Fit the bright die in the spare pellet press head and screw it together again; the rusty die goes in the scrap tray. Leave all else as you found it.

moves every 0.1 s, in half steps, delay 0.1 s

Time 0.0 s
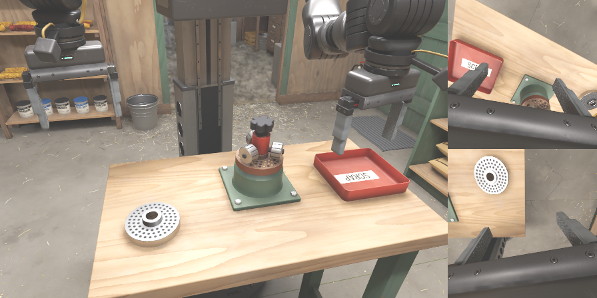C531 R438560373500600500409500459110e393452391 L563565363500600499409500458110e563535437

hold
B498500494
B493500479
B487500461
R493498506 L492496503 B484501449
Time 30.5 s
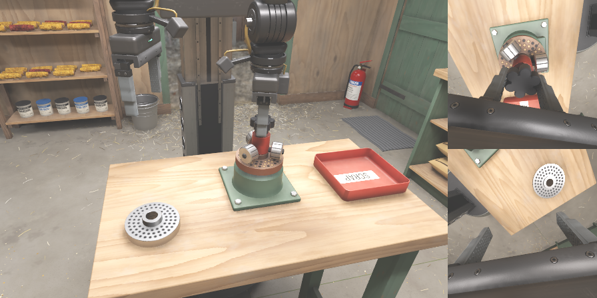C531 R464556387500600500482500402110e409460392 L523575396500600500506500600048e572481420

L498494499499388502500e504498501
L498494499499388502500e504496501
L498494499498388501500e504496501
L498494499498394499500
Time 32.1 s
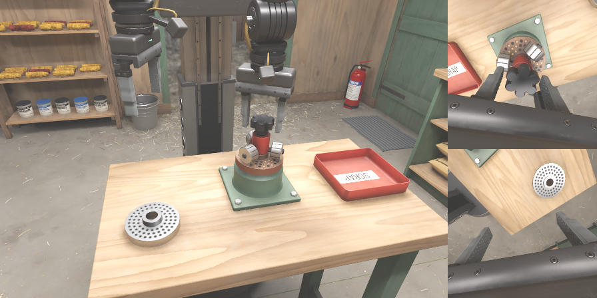C531 R463557388500600500482500402110e409460392 L522575396500600500409500542062e573481420

L499500502500610500500e487470501
L500500500500610500500
L500500500500612500500
L500500500500610500500e485470502
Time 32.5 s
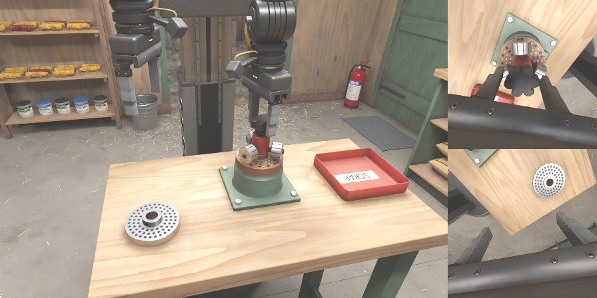C531 R463557388500600500482500402110e409460392 L522575396500600500467500594062e570475420

L500498500500610500500
L500498500498610499500
L500500500498612499500
L500500500500612500500e496492501
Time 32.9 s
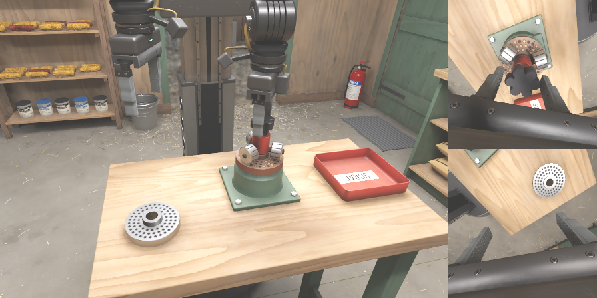C531 R463557388500600500482500402110e409460392 L522575396500600500544500590062e567469421

L502500501500612500500e500500500
L502502501500612500500e500500500
L502500501500612500500e498502499
L499500502500612500500e502508499
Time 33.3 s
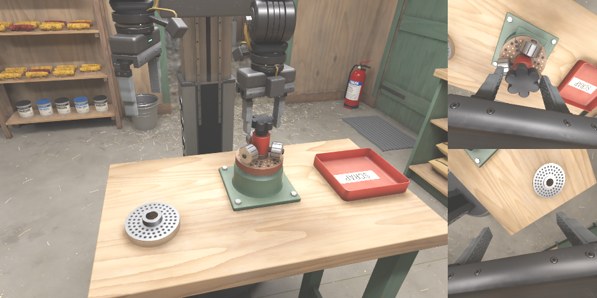C531 R464557388500600500482500402110e409460392 L523575396500600500595500530062e566468421

L499500502500610500500
L500500500498610499500e500500500
L500498500498612499500e500500500
L499500502500612500500e504506499
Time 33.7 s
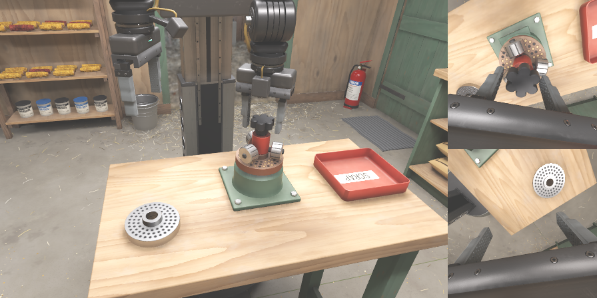C531 R463557388500600500482500402110e409460392 L522575396500600500588500452062e566468421

L500500500500610500500
L500502500500612500500e500500500
L500500500500612500500e500502500
L500500500500610500500e500502500
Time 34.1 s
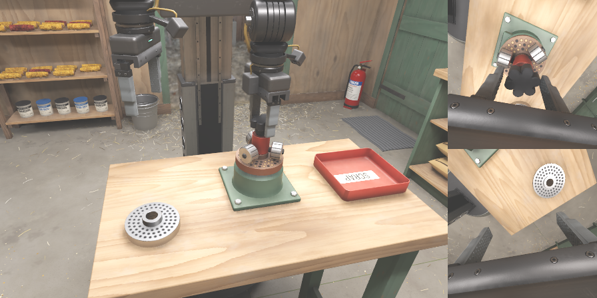C531 R464557388500600500482500402110e409460392 L522575396500600500526500403062e566468421

L500500500500610500500e500502500
L500500500500612500500
L502500501500604500500e491486502
L500498500498568499500
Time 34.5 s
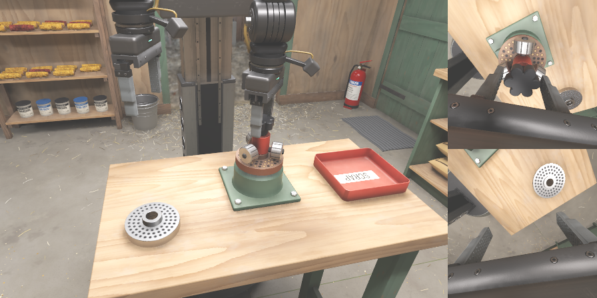C531 R464557388500600500482500402110e409460392 L522575396499600501449500414062e566468421

hold
L500500500500504500500
L502500501500500500460
L502500501500500500460
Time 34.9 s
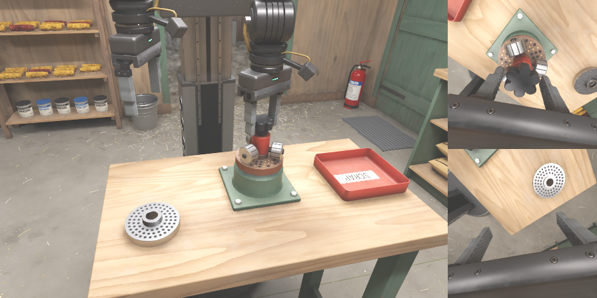C531 R463557388500600500482500402110e409460392 L522575397500600500425500434062e565466421

L500500500500500500460
L500500500500498500460
L498500499500498500490
L498500499500500500490
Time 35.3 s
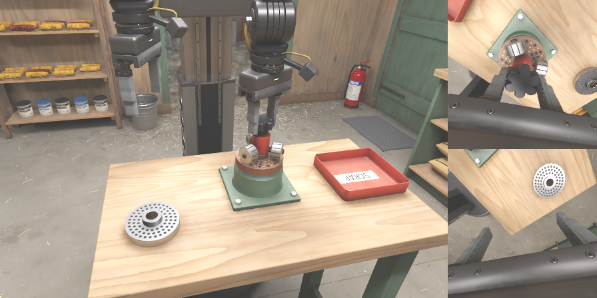C531 R464557388500600500482500402110e409460392 L523575397500600500425500433048e565466421

L498500499500494500490
L498500499500456500500
L500500500500414500500
L500500500500392500500
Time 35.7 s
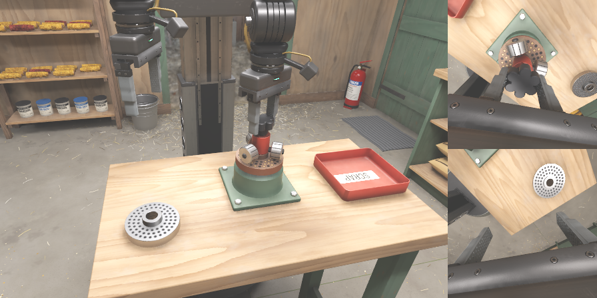C531 R464557388500600500482500402110e409460392 L523575397500600500434500425048e565467421

L500498500500388500500
L500498500500386500500
L500498500500388500500
L500498500499388502500
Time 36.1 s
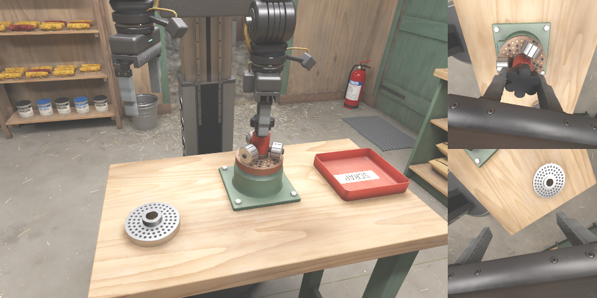C531 R464557388500600500482500402110e409460392 L523575396500600500506500400048e569473420

L498498501499390502500
L498498501499388502500
L498498501499388502500
L498498501499388502500e508512500
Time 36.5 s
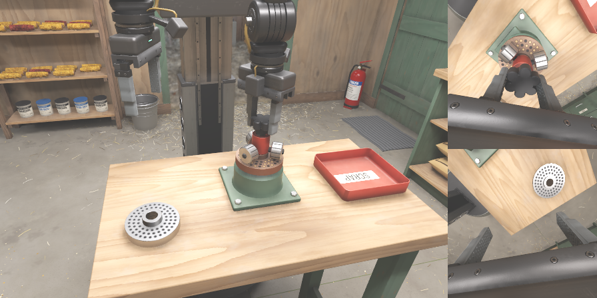C531 R464557388500600500482500402110e409460392 L523575396500600500577500436048e572479420

L499498502499388502500e504500501
L498498501499388502500e502496501
L499498502499388502500e504500501
L498498499499388502500e502498501
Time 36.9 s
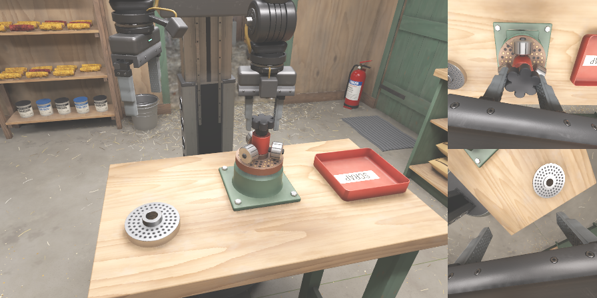C531 R463557388500600500482500402110e409460392 L523575396500600500599500511048e572481420

L498496499499390502500e502496501
L498496499499390502500e504498501
L500496500499388502500e506502502
L500496500499390502500e506500502
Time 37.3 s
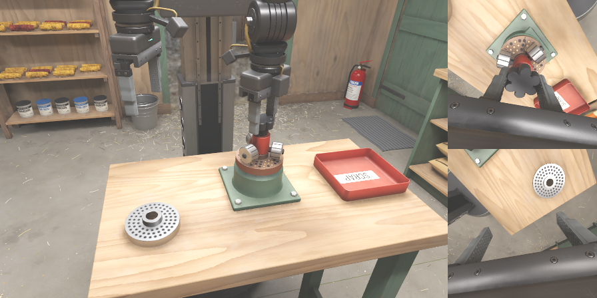C531 R464556388500600500482500402110e409460392 L523575396500600501561499579048e572481420

L500496500499388502500e504494501
L500496500498388499500e500496500
L500496500498388499500e504498499
L500496500498388499500e500494500
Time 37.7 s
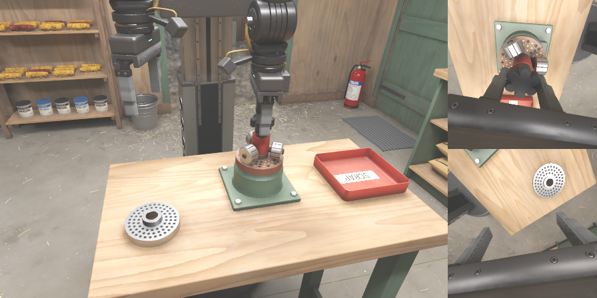C531 R464557388500600500482500402110e409460392 L523575396500600501485499599048e572481420

L500496500498388499500e500494500
L500496500498388499500e502504501
L500496500498396499500e504498499
L500496500498432499500
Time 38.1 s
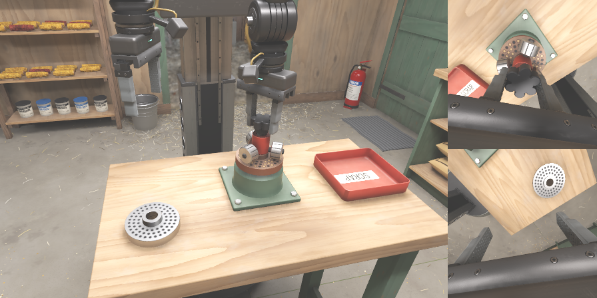C531 R463557388500600500482500402110e409460392 L523575396500600501418499558048e573481420

hold
hold
hold
L500496500498500499514
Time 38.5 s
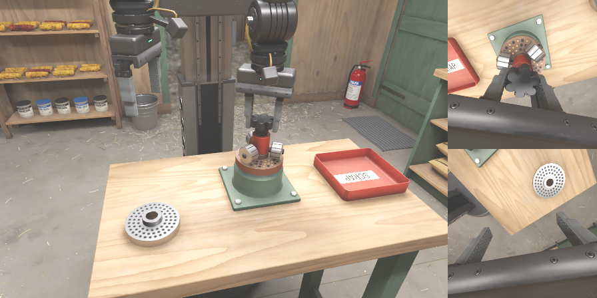C531 R464557388500600500482500402110e409460392 L523575396500600501405499531048e573481420

hold
hold
hold
L499500502500508500500
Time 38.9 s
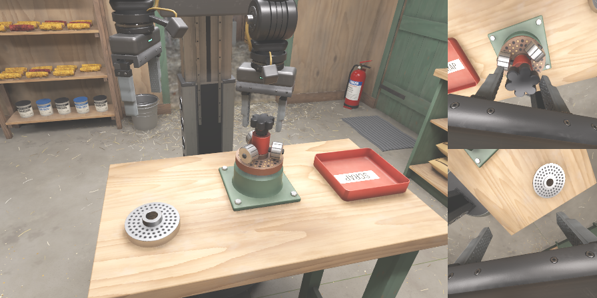C531 R463557388500600500482500402110e409460392 L523574396500600500405500531062e573481420

L500500500500544500500
L500500500500586500500e487476501
L500500500500608500500
L499498502500610500500
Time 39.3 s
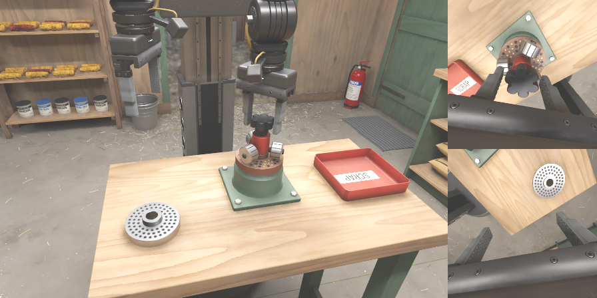C531 R464557388500600500482500402110e409460392 L522575396500600500425500566062e572478420

L500498500500612500500e487472501
L502502501501612498500
L500500500498612499500e483470502
L500500500500610500500
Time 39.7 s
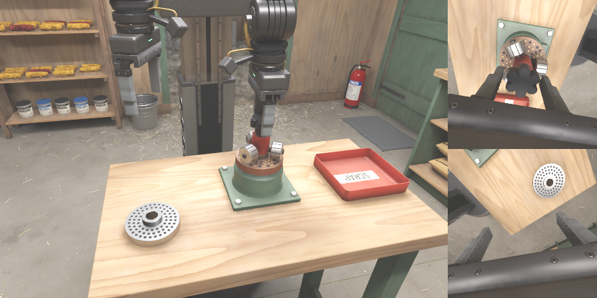C531 R464557388500600500482500402110e409460392 L523575396500600500496500600062e569473421

L500498500500610500500
L499500502500610500500e491488502
L500500500498610499500e502498501
L502500501500612500500
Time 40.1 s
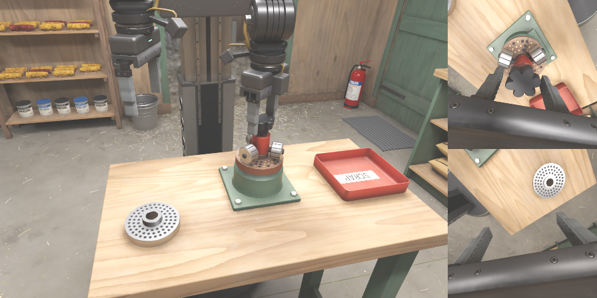C531 R463557388500600500482500402110e409460392 L522575397500600500569500572062e566468421

L502500501500612500500e500500500
L500500500500612500500e500502500
L499502502500612500500e504506499
L500500500498612499500
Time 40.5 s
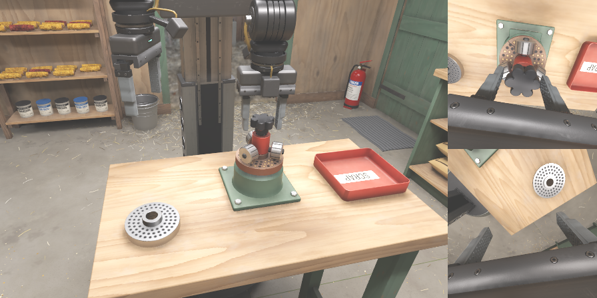C531 R463557388500600500482500402110e409460392 L522575396500600500600500500062e566468421

L500500500498610499500e500498500
L500500500500612500500e500502500
L500500500500612500500e500502500
L500500500500612500500e504506499
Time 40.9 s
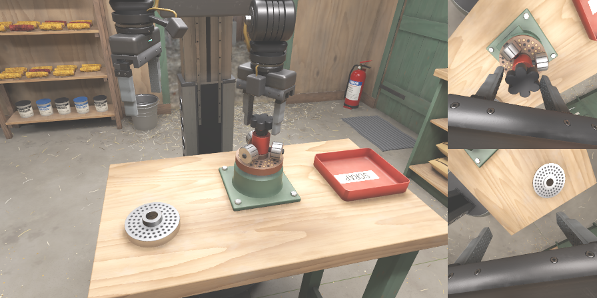C531 R463557388500600500482500402110e409460392 L522575396500600500569500428062e566468421

L500500500500612500500
L501502502500610500500e500502500
L500500500498612499500e500502500
L499500502500612500500e500502500
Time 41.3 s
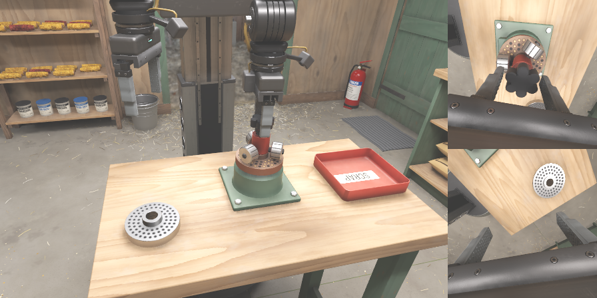C531 R463557388500600500482500402110e409460392 L522575397500600500497500400062e566468421

L500498500500614500500e504506499
L502500501500604500500
L502500501500566500500
hold
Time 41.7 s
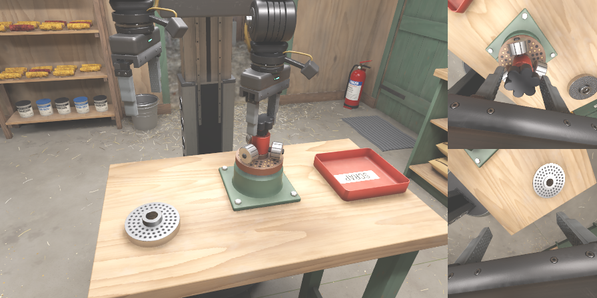C531 R464557388500600500482500402110e409460392 L523575396499600500429500430062e567468421

L499500502500504500500
L500500500500500500460
L500500500500500500460
L500500500500500500460
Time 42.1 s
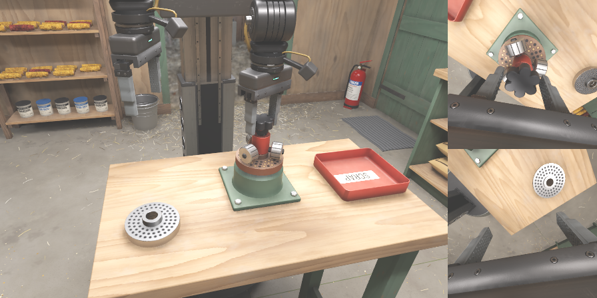C531 R463557388500600500482500402110e409460392 L522575396499600500425500434053e566468421

L498500499500500500460
L500500500500492500490
L500500500500454500490
L500500500500414500490
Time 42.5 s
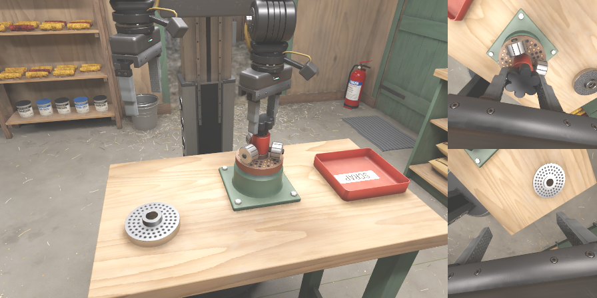C531 R464557388500600500482500402110e409460392 L523575397500600500429500430048e566468421

L500498500500392500500
L500498500500386500500
L500498500500388500500
L500498500500388500500
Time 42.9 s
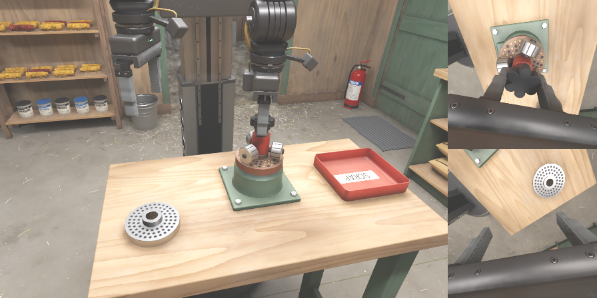C531 R464557388500600500482500402110e409460392 L523575396500600500497500400048e569473420

L500498500500388500500
L499496502500388500500
L499496502500388500500
L499496502500388500500e506504500
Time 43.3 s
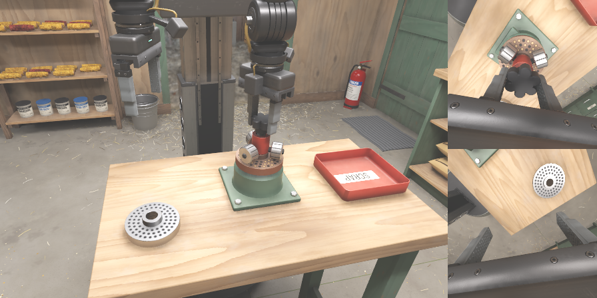C531 R464557387500600500482500402110e409460392 L523575396500600500571500429048e572479420

L499496502499388502500e504500501
L499496502499388502500e502490501
L499494502499388502500
L499494502499390502500e502492501
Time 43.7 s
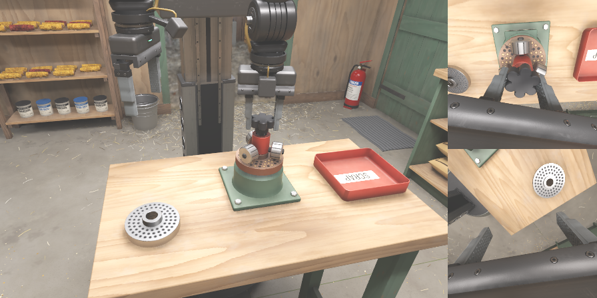C531 R463556387500600500482500402110e409460392 L523575396500600500600500502048e573480420

L499494502499386502500
L498494501499386502500e502492501
L498494501499388502500
L498494501499388502500e502490501
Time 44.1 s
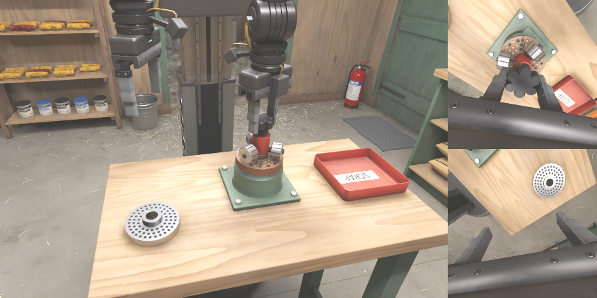C531 R464557388500600500482500402110e409460392 L523575396500600500567500574048e572480420

L498492501499388502500
L498492501499388502500e504492501
L498492499499388502500e504496501
L498492499500396500500e500490500
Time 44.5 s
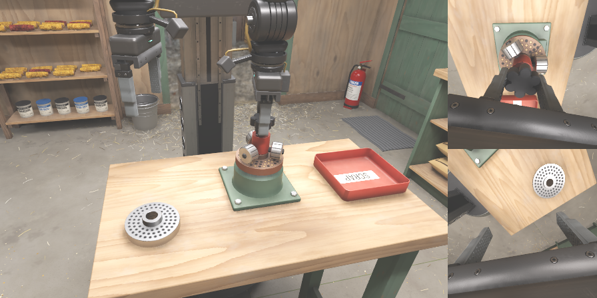C531 R464557387500600500482500402110e409460392 L523575396500600501493499600048e573480420

L498492499498434499500e500488500
L499496502498472499500e502490501
hold
hold
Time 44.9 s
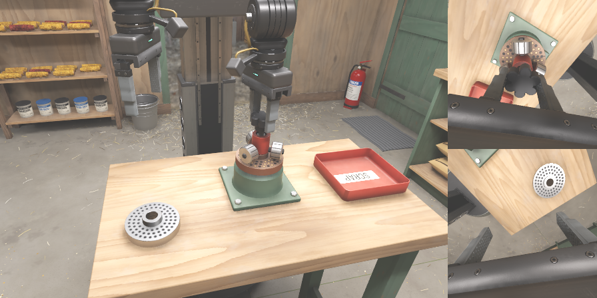C531 R463557388500600500482500402110e409460392 L522574397500600500454500589048e572478420

R520498503499500502460 L500482500
R544498507499498502460 L503462503
R571500512499498502460 L524450521
R593500516500500500472 L549452542
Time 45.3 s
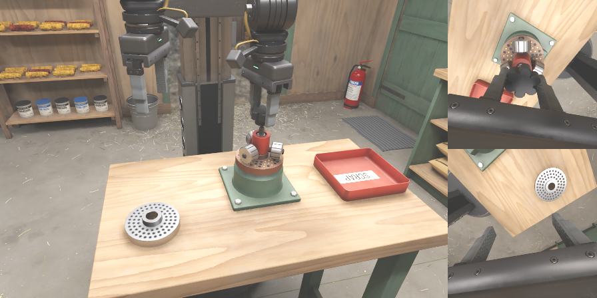C531 R469557388500600500483500401089e413460391 L523569397500600500454500589048e573476421

R607500518e602498488 L570472558
R613498517e609496493 L582490567
R611500519e608500499 L585504572502500501500
R609502518 L583512571
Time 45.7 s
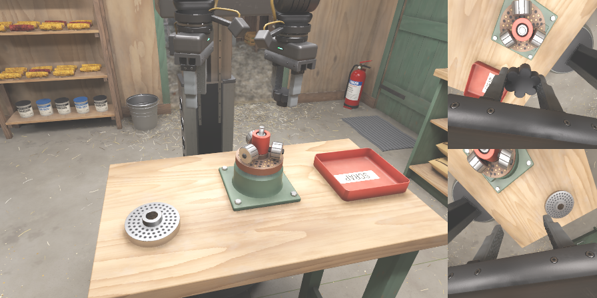C531 R491557392499600500483500402068e434460388 L538564409500600499454501589048e589471425

R607506518 L579524570
R605514517 L575538567e576524534
R593534514 L567556559e562540531
R577550512 L559570551e553556528
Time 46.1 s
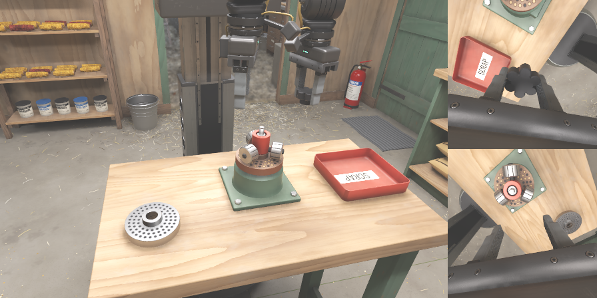C531 R514559396499600500483500402068e457463390 L554570423500600500454500589048e606474432

R546556508 L547586541e543568524
R520548501 L536594530e532574521
R502530499 L522598520e518580517
L513594514e505578514
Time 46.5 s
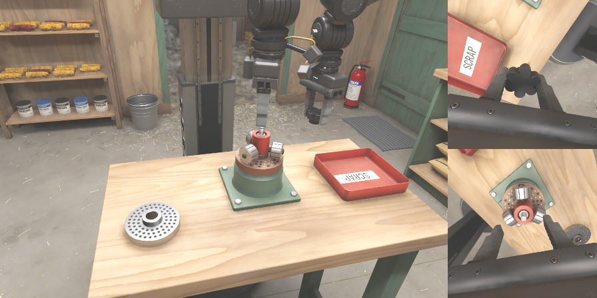C531 R523570397499600500483500402068e468471392 L563588431500600500454499589048e616488437

L506576508e501562511
L503556505e497542505
L502528501e495522503
hold
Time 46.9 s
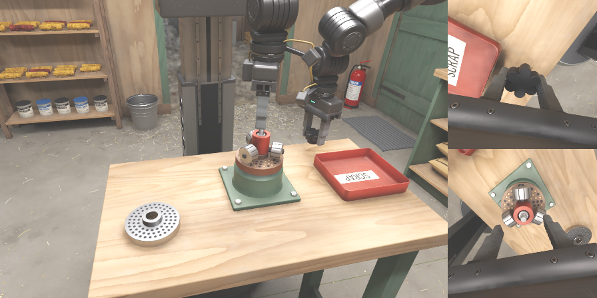C531 R522570397500600500483500402068e469472392 L565603433500600500454500589048e616501439

hold
hold
hold
hold
R503514497 L493516504
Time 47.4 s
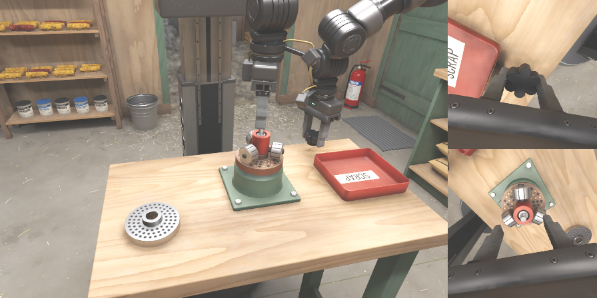C531 R522570397500600500483500402068e469472392 L565603433500600500454500589048e616502439

R503528495 L487534509
R503542497 L490542508
R501544498 L495538503
R500540500 L500526500
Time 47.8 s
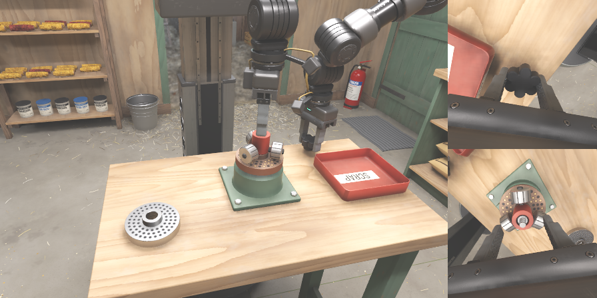C531 R523575396500600500483500402068e470476392 L563609434500600500454500589048e615507439

R500528500 L500514500
R499516502 L500504500
hold
hold
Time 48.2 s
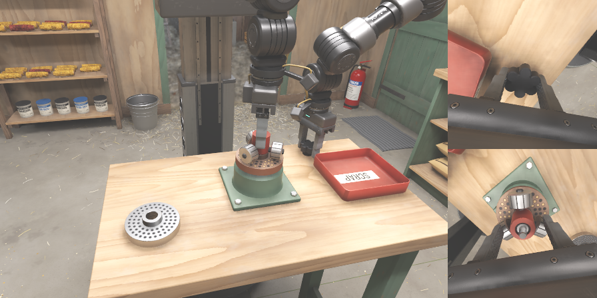C531 R523581396500600500483500402068e471481392 L563612434500600500454500589048e614509440

R500500500500500500460 L499504502500500500521
R500498500500500500460
R500498500500500500460
hold
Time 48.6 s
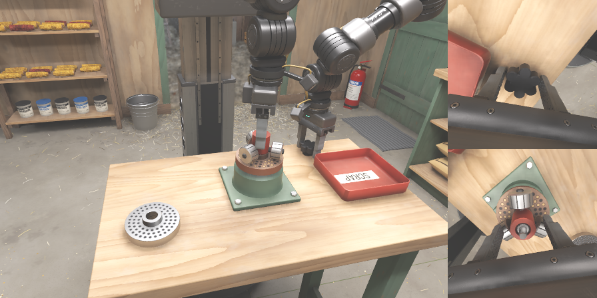C531 R523581396500600500483500402061e471481392 L563613434500600500454500589064e614510440

R500500500500500500460
R498500499500500500460
L500498500
hold
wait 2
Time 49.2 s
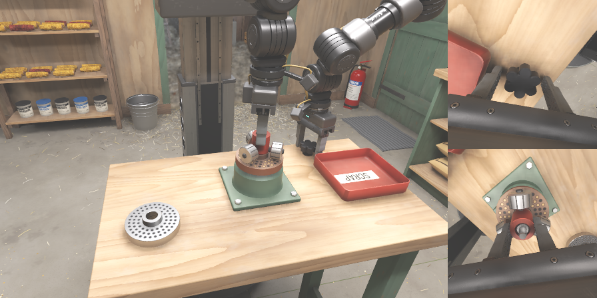C531 R523581396500600500483500402037e471481392 L563613434500600500454500589069e614510440

hold
R500482500 L498482499
R500460500e498462501 L498460499500498500500
R502426501 L495434497500496500500
R497404503 L493416496500496500500e498432483
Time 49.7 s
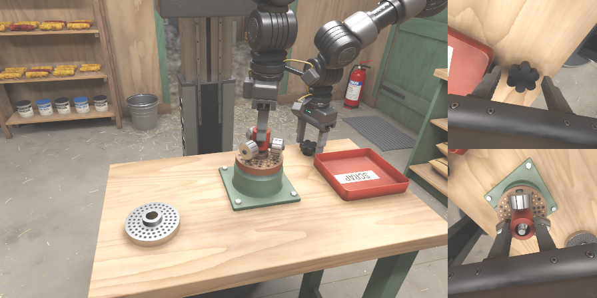C531 R523577396499600500483500401037e470478392 L563608434500600500454500589069e615507440

R480400505 L486404490500496500500
R455406505 L479402484500496500500
R426438506 L468404473501496498500
R403472506 L458410464501496498500
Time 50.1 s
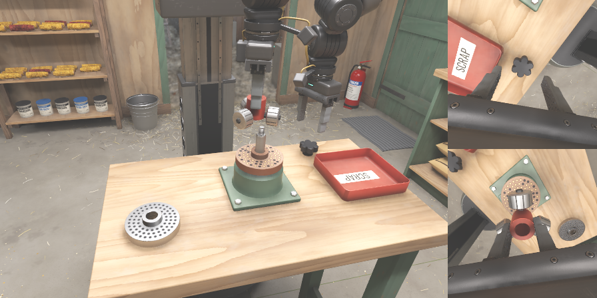C531 R517559397500600500483500401037e464465392 L560588431499600500451500587069e614492436

R388496508500500500500e401492482 L448424455500496500500
R389500506e398496486 L439436447500496500500
R394510510e405500492 L431452439500496500500
R398524511e411516493 L426468435500494500500
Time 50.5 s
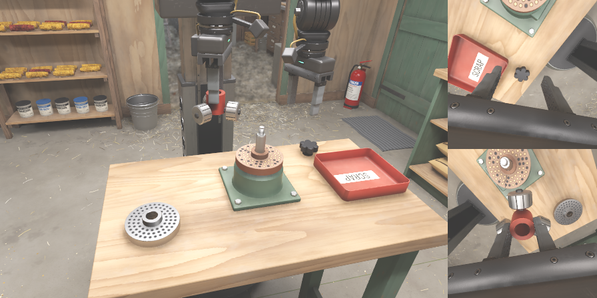C531 R495559398500600500483500401037e444462388 L548573421500600500448500586069e605480430

R409540509e420530496 L426484433e417484468
R416556507e429542496 L425492431500496500500e408474472
R433574505e445556496 L427498433500496500500e409480476
R447584505e460568496 L431498439e414494482
